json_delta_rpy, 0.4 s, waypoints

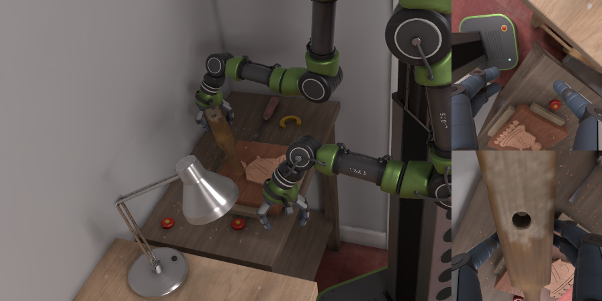R 364 -517 133, -11 -6 -99, -99 2 11, 57, tips 0 -38 145, 12 36 147, -12 36 147. L 336 26 160, -1 -1 -100, 99 -17 -1, 75, tips 0 47 145, 12 -45 147, -12 -45 146. Base. Camera 631 1034 1275, -14 -77 -63, -94 30 -16

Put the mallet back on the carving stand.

{"right": {"position": {"x": -56.6, "y": -145.7, "z": -34.7}, "rotation": {"roll": 3.8, "pitch": -5.9, "yaw": -32.3}, "grip": 0.33, "thumb": {"thumb_x": 0.0, "thumb_y": 28.7, "thumb_z": -7.8}, "index": {"index_x": 0.0, "index_y": -23.7, "index_z": -5.2}, "middle": {"middle_x": 0.0, "middle_y": -23.9, "middle_z": -6.8}}, "left": {"position": {"x": -0.1, "y": 0.4, "z": 0.3}, "rotation": {"roll": 0.3, "pitch": -0.1, "yaw": 0.1}, "thumb": {"thumb_x": 0.0, "thumb_y": -0.3, "thumb_z": 0.0}, "index": {"index_x": 0.0, "index_y": -0.1, "index_z": -0.1}, "middle": {"middle_x": 0.0, "middle_y": -0.5, "middle_z": -0.7}}, "base": {"forward": 0.1, "left": 0.0, "turn_left": 0.0}}
